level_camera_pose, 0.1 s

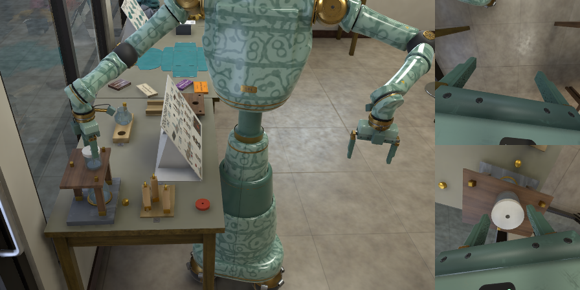R -403 803 1098, 0 100 1, 56 0 -83, 69. L 504 760 1027, 0 100 0, 98 0 -20, 110. Base. Camera 1051, 2 58 82, 100 -3 0
R399701524500600501556500417069 L626690507500600500598500480110 B500500500

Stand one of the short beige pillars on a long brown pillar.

R400697524500600501558500418069
